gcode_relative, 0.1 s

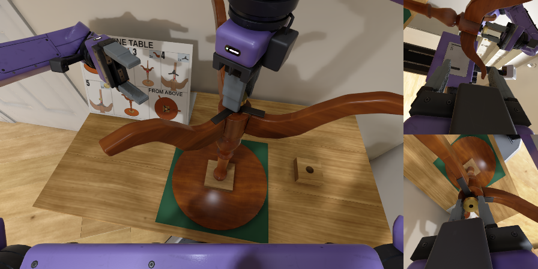R 341 -60 408, 1 1 -100, -81 58 -1, 31. L 421 134 361, -66 -75 2, 8 -5 100, 80. Base. Head 0 58. Camera 120 -1 639, 53 0 -85, 0 -100 0

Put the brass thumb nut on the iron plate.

T1 G91 G1 X0.2 Y0.7 Z0.0 A0.1 B-0.1 C-12.8 S0.2
